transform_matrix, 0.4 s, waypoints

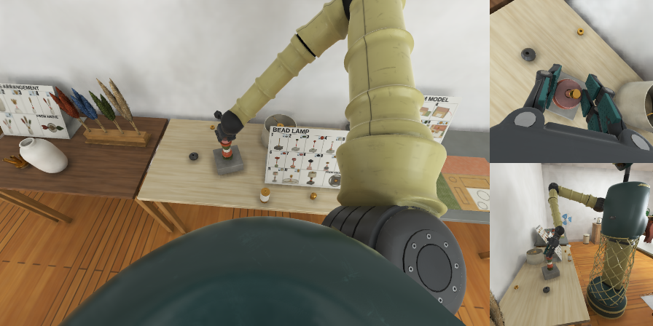R 728 -281 217, 55 -6 -83, -9 -100 1, 45. Base. Head -30 55. Camera 112 -37 917, 50 -29 -82, -50 -87 0
matrix: 0.827 -0.090 0.554 0.728 -0.072 -0.996 -0.055 -0.281 0.557 0.006 -0.831 0.217; gripper: 0.045
base: 0.000 0.000 0.000
head: -0.523 0.958

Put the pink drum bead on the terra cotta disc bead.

matrix: 0.831 -0.090 0.548 0.728 -0.075 -0.996 -0.051 -0.281 0.551 0.002 -0.835 0.216; gripper: 0.074
head: -0.520 0.957
